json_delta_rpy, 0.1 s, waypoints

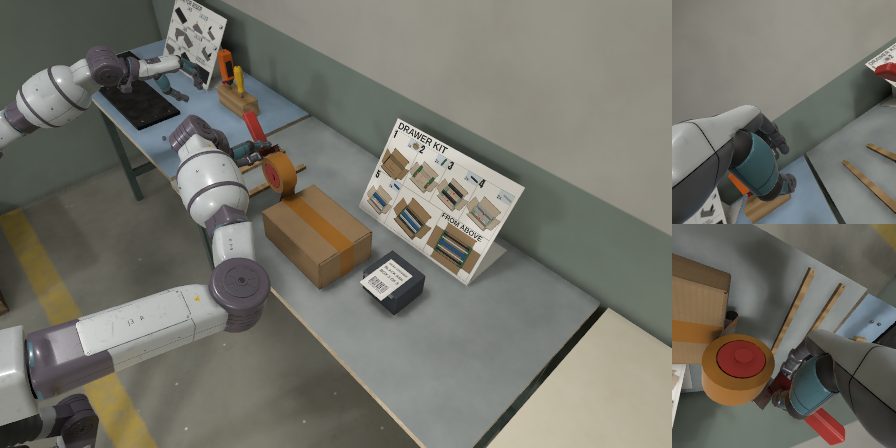R 883 176 218, 99 -5 -16, -11 53 -84, 15, tips 25 40 153, 31 78 155, 5 71 153. L 838 510 273, 50 -4 -86, -86 7 -51, 36, tips 21 -30 153, 30 -86 155, 5 -86 154. Base. Camera 361 -809 1009, 44 55 -71, 78 -63 0

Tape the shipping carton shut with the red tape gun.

{"right": {"position": {"x": -0.1, "y": -0.5, "z": 1.7}, "rotation": {"roll": -1.7, "pitch": -0.2, "yaw": 0.0}, "grip": 0.00, "thumb": {"thumb_x": -14.1, "thumb_y": 34.9, "thumb_z": -16.0}, "index": {"index_x": -1.3, "index_y": -26.7, "index_z": -10.9}, "middle": {"middle_x": 1.2, "middle_y": -11.0, "middle_z": -5.2}}, "left": {"position": {"x": 0.1, "y": 0.2, "z": 0.4}, "grip": 0.31, "thumb": {"thumb_x": 0.1, "thumb_y": -0.1, "thumb_z": -0.1}, "index": {"index_x": 0.3, "index_y": -0.1, "index_z": -0.5}, "middle": {"middle_x": 0.0, "middle_y": -0.2, "middle_z": 0.1}}, "base": {"forward": -0.3, "left": 0.4, "turn_left": 0.0}}
